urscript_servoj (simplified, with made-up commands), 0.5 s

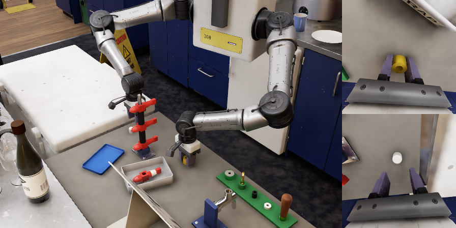R joints 82 43 -117 112 -109 63 -91, 431 -199 36, 0 0 -100, -24 -97 0, 49. L joints 64 30 -98 96 65 -73 58, 466 112 -14, -1 0 -100, -24 -97 0, 31. Torso joints 412. Base. Camera 1384 805 974, -64 -53 -56, -63 77 -2
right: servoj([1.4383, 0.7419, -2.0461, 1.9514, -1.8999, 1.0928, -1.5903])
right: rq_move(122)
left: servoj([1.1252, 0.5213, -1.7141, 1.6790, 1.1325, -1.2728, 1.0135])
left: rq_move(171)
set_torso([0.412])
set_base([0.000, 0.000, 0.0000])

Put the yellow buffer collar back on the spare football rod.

right: servoj([1.3625, 0.6942, -2.0470, 1.7882, -1.8997, 1.0246, -1.6698])
left: servoj([1.2406, 0.5182, -1.6380, 1.7862, 1.2414, -1.4166, 1.0637])
left: rq_move(255)
